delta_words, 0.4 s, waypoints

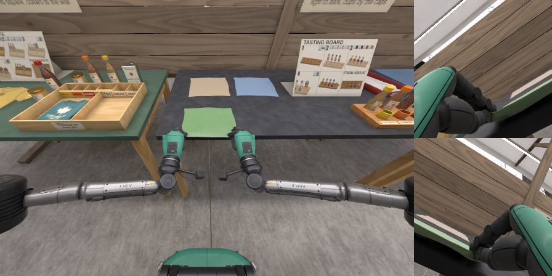R 104 413 404, -18 51 84, 1 -86 51, 0, tips 15 42 125, 25 46 124, 8 52 126, -10 42 56, -22 41 51. L -98 412 404, 6 50 86, 0 86 -50, 0, tips 14 -42 125, 25 -47 125, 5 -48 125, -9 -41 58, -21 -41 52. Base. Head 0 38. Camera 448, 0 73 68, 100 0 0

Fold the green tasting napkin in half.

R up 28 near 11 tipnear 9 open 1t505533484i493486493m497484491r499501499l501499501 L up 28 near 12 tipnear 9 open 1t505467484i493514494m499514492r499498499l500500499 B500500500
